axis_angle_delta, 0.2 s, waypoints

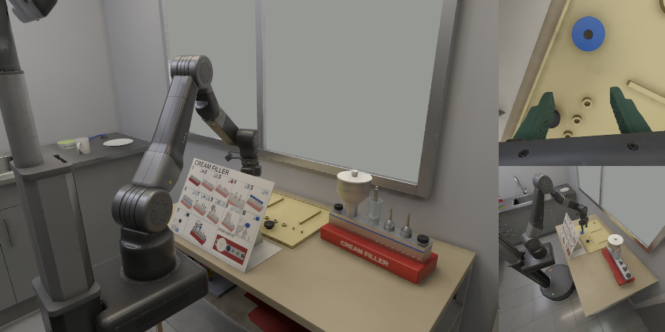R 577 133 123, 1 -1 -100, 83 56 0, 61. Base. Camera -298 -807 665, 65 70 -32, 73 -69 -2

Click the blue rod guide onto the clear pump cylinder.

position: -1.5 4.1 -3.0; rotation: -0.01 0.01 1.00 11.0
base: 0.0 0.0 0.0
